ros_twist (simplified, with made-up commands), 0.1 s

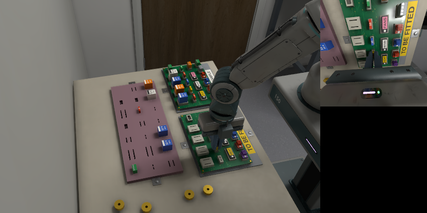R 437 72 28, -1 1 -100, -100 0 1, 4. Base. Camera 711 566 730, -15 -69 -71, -98 22 0

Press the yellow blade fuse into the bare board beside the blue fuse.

twist: {linear: {x: 0.000, y: 0.000, z: 0.000}, angular: {x: 0.00, y: 0.00, z: 0.00}}
gripper: {position: 0.014}
cmd_vel: {linear: {x: 0.000, y: 0.000}, angular: {z: 0.00}}
